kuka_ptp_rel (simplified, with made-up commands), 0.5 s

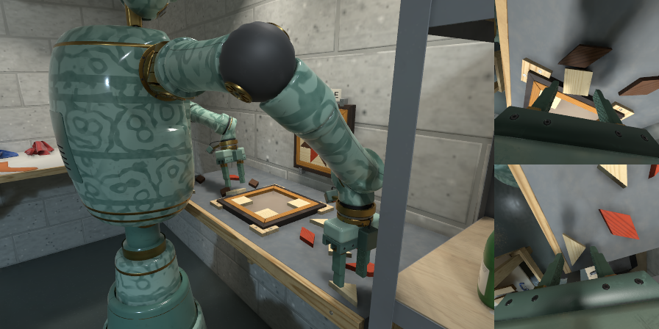R joints 74 100 -110 106 -115 60 -91, 238 -551 902, 0 0 -100, 99 -12 0, 50. L joints 69 31 -96 110 88 -76 28, 361 43 913, -1 -27 -96, 97 24 -8, 66. Torso joints 413. Base. Camera -226 -869 1275, 55 79 -26, 81 -58 -2

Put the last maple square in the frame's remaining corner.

R: PTP_REL {A1 -0.05, A2 -0.02, A3 -0.08, A4 -0.10, A5 0.08, A6 -0.18, A7 -0.02}
L: PTP_REL {A1 -0.59, A2 0.76, A3 0.15, A4 0.20, A5 -0.55, A6 0.78, A7 2.90}
